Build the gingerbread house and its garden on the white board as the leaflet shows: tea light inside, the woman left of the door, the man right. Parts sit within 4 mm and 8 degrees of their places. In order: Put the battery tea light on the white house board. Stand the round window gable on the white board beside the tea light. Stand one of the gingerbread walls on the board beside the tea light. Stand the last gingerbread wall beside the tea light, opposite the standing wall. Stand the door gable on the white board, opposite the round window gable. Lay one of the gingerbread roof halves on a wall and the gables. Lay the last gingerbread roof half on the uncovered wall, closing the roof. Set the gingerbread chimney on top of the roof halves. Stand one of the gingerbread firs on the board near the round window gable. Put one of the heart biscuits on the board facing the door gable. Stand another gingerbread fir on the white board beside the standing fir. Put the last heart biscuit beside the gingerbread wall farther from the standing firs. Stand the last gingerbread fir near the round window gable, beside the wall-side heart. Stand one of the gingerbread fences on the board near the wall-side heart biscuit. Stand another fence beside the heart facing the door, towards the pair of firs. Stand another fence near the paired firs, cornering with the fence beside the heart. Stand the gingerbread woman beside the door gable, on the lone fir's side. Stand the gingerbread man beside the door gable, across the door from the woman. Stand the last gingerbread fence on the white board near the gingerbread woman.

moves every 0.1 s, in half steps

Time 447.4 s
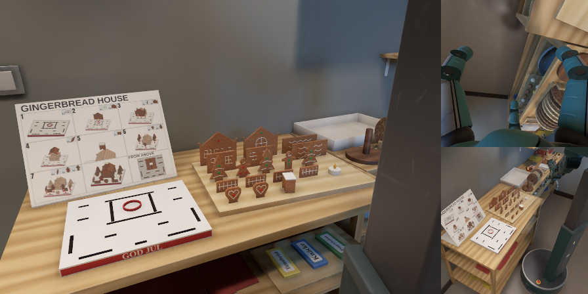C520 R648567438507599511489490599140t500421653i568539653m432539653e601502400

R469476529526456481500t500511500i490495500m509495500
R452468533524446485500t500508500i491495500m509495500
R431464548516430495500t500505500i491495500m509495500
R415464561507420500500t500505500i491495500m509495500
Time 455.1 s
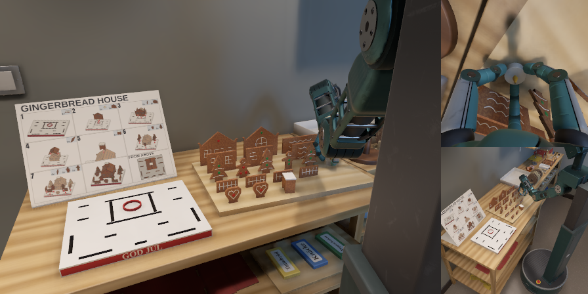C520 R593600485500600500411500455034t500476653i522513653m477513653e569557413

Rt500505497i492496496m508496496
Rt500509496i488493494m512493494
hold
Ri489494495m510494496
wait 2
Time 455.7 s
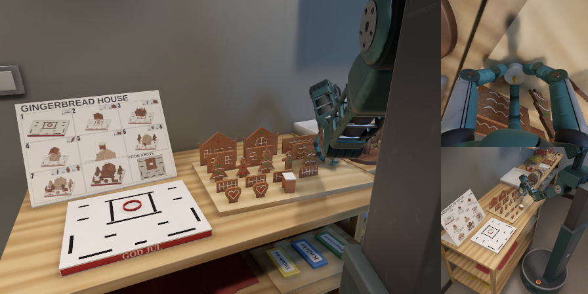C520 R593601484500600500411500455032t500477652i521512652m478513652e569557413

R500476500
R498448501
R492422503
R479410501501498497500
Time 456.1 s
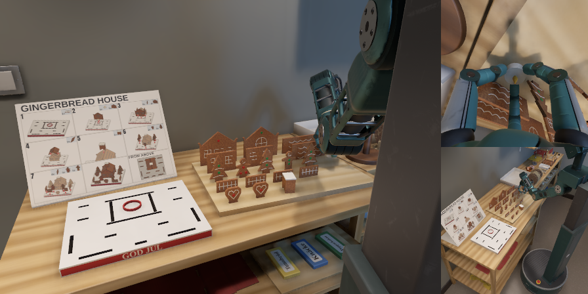C520 R592591485500600500411500455032t500477652i521512652m478513652e568555415

R451408498501492497500
R421420491502490499500
R396444486502488499500
R383466477502484499500
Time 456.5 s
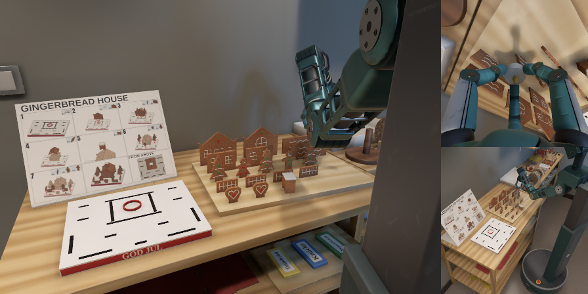C520 R577574483502600502414503449032t500477652i521512652m478513652e561553417

R379486470503484501500
R380498465506484501500
R383502458504484500500
R384504455503484501500
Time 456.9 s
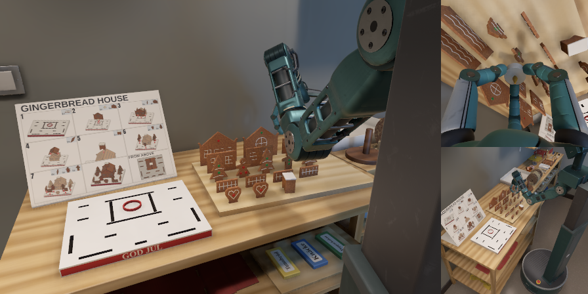C520 R551572475502600506421505439032t500477652i521512652m478513652e547558411

R384504455502484503500
R384504455502484503500
R384504455504482502500
R383504458504482502500
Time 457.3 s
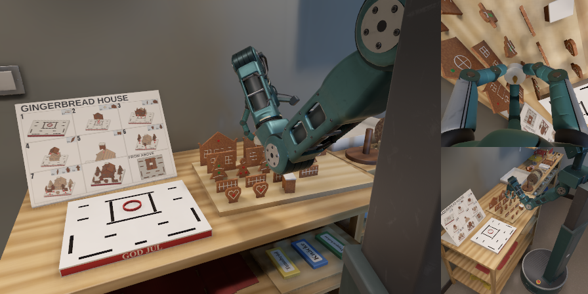C520 R526573465499600509429506430032t500477652i521512652m478513652e535561403

R381504462501484502500
R380504465499484503500
R380506467499486503500
R381506466498488501500
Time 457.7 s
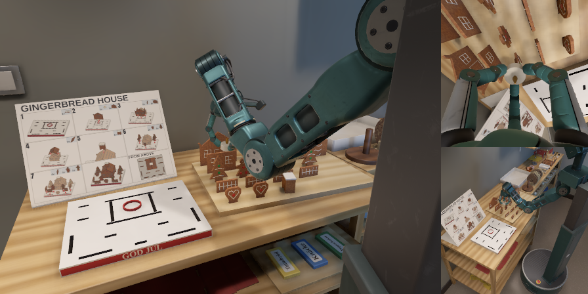C520 R501574457497599510438506422032t500477652i521512652m478513652e523560397

R380506465497488502500
R381508462495488503500
R384508455494490502500
R386508451494492499500
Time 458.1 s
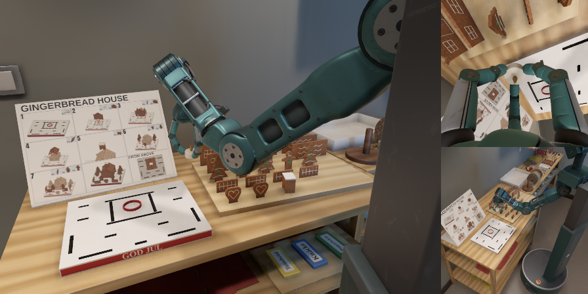C520 R475576448497600506445503417032t500477652i521512652m478513652e511553393

R389508445494492499500
R392512438494492499500
R399520431494492499500
R407530429496494498500
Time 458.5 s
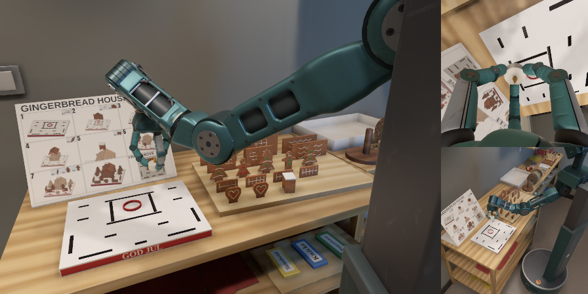C520 R452579434499600502450501414032t500477652i521512652m478513652e498544387

R425552434496494498500
R445568443
R471562466
R491544486
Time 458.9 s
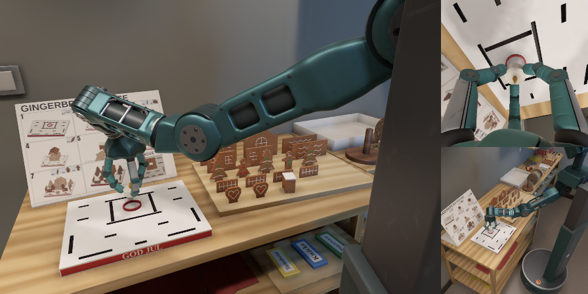C520 R440591422500600500452500412032t500477652i521512652m478513652e492540380

R501528497
R501514502
R501506502
hold
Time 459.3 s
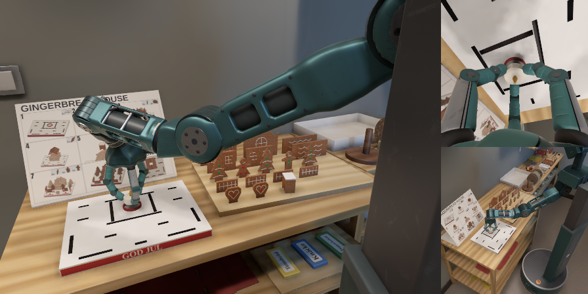C520 R440595422500600500452500412032t500477652i521512652m478513652e492541380

hold
R500498500
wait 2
R500500500
R500504500500498500500
R500506500
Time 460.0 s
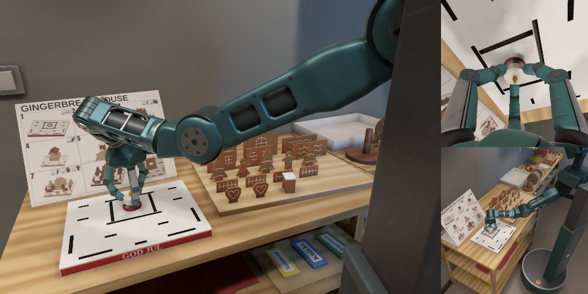C520 R440596422500600500452500412032t500477652i521512652m478513652e493541380

R500508500
R500508500
R500508500
R500510500
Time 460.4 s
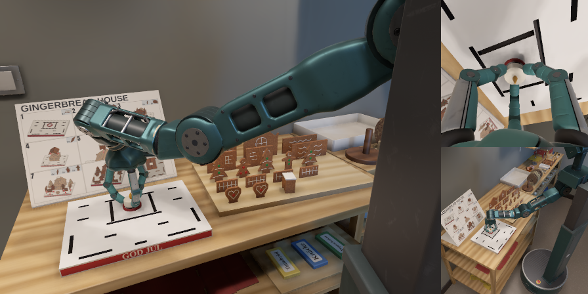C520 R440598422500600500453500412032t500477652i521512652m478513652e493542380

R500510500
R500506500
hold
hold
Rt500504499i495497498m505497498
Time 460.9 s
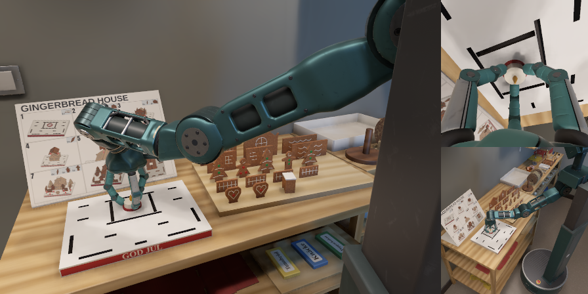C520 R440599421500600500453500412032t500477652i521512652m478513652e493541380

Rt500501500i500500501m501500500
R500500500499500498500t500499500i501500500m499500500
Rt500499500i502501500m499501500
Rt500498499i502501499m498501499
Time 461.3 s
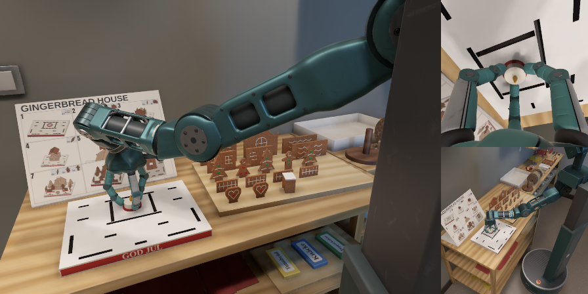C520 R440599421500600500453500412036t500475653i523513653m476514653e492541380

Rt500497500i502501500m498501500
Rt500494500i504502500m496502500
hold
Rm498501500
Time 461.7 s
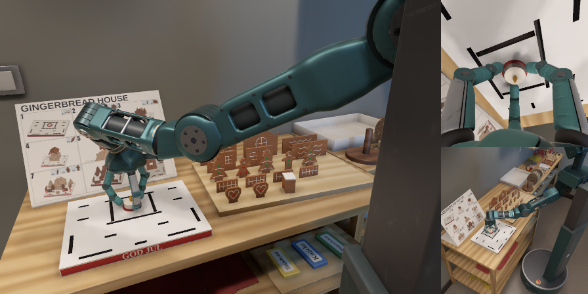C520 R440599421500600500453500412046t500469653i527515653m473516652e492541380

hold
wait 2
R501482502
R502464503502504503500
R510462515505516518500
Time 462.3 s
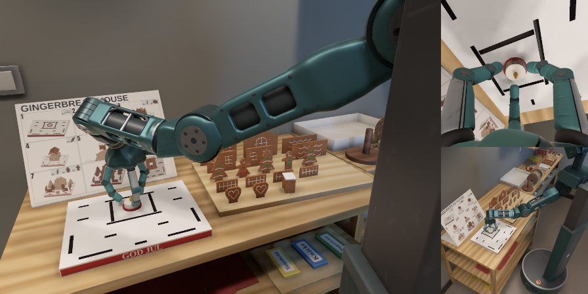C520 R440595422499600500452500412046t500469653i527516653m473516652e493541380

R519472526507530533500
R529474538510544546500
R536470548510554553500
R532466562506564558500
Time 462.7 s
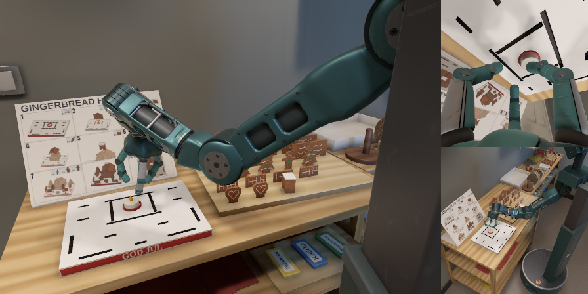C520 R445589430470595511430486430046t500469653i527516653m473516652e504555382

R526462574504570559500
R523458585502572558500
R528454589499574555500
R537452592497576554500
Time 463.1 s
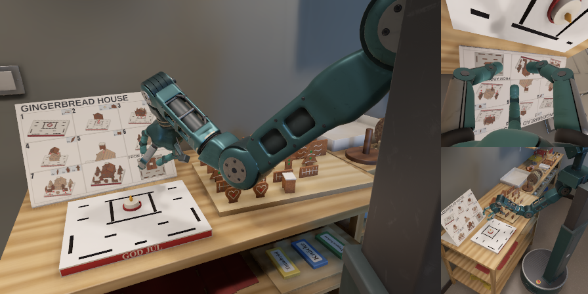C520 R449579448445575536417452473046t500469653i527516653m473516652e513559387

R546454594497578554500
R557456594496578553500
R567460590492578550500
R575464585491578549500
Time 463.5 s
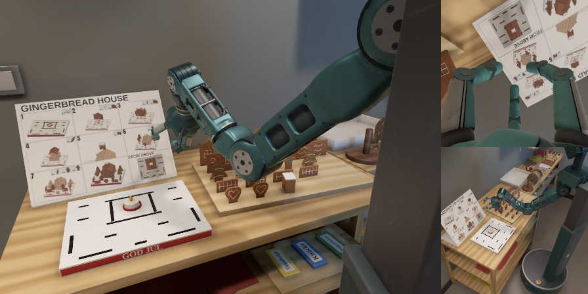C520 R461569469449556565440423520046t500469653i527516653m473516652e518558395

R584468579488580548500
R591474572485580547500
R598482565484580546500
R602488556481582545500
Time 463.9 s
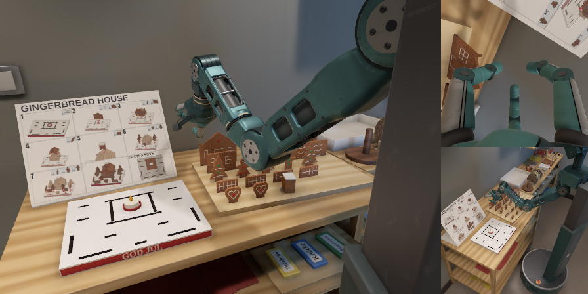C520 R480564486475551583491414550046t500469653i527516653m473516652e524556402

R604492548479582544500
R605496538477582543500
R603500532475582542500
R598506523472580542500
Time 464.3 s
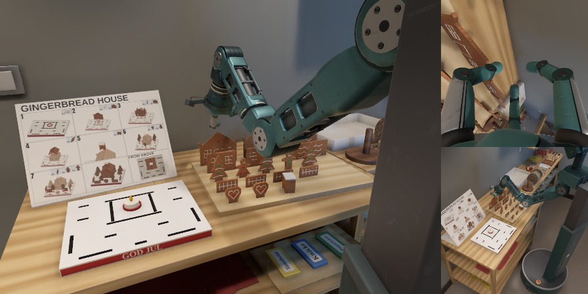C520 R503563495508563577550430552046t500469653i527516653m473516652e531552411

R592506518469580541500
R584508513468578539500
R576506511465576539500
R567504519463574538500
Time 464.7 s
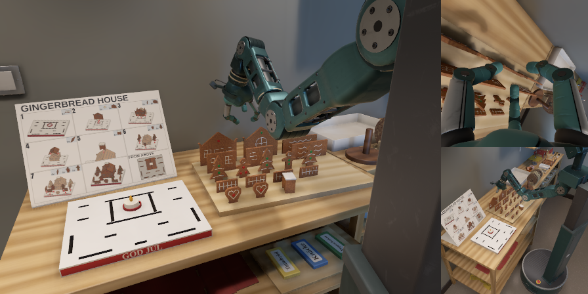C520 R522565498524584549589461523046t500469653i527516653m473516652e540545420

R557502530462572534500
R549508533463562528500
R539516532469550522500
R528528522479536516500
